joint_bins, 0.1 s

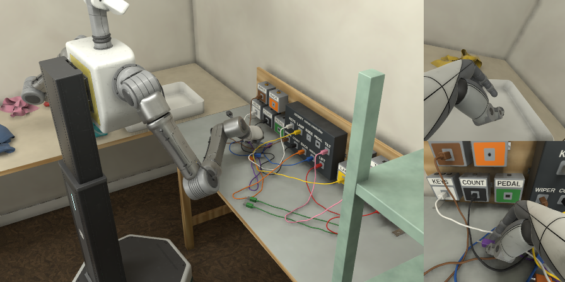R joints 13 30 -38 109 8 -55 81, 604 -128 838, 16 55 -82, 96 -28 0, 1, tips 16 37 134, 17 60 136, 7 47 74, -11 44 65. L joints -39 46 -13 140 -37 -57 151, 381 422 980, 83 -22 -51, -26 -97 0, 13, tips 15 -30 134, 16 -71 135, 7 -47 80, -11 -43 71. Torso joints 789. Base. Camera -466 -1555 1916, 45 73 -52, 84 -54 -4

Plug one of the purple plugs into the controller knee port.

124 129 133 142 123 113 135 0 128 125 130 128 131 130 128 128 127 128 128 127 128 128 128 128 128 127 128 32 128 128 128 128 128 128 128 128 128 128 128 128 127 128 128 128
